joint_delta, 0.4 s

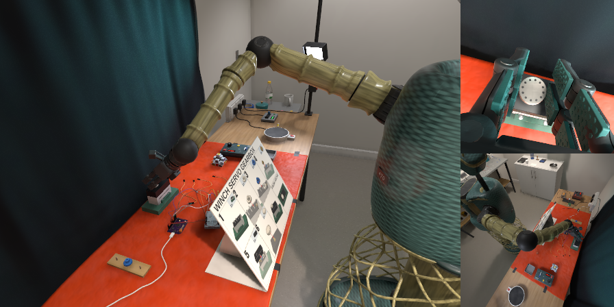R joints 113 29 45 96 52 56 107, 946 -204 122, 69 -25 -68, -34 -94 0, 30. Torso joints 577. Base. Camera 594 616 701, 5 -87 -50, -100 -2 -5

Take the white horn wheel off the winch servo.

R504501500501504500496489 B500500500
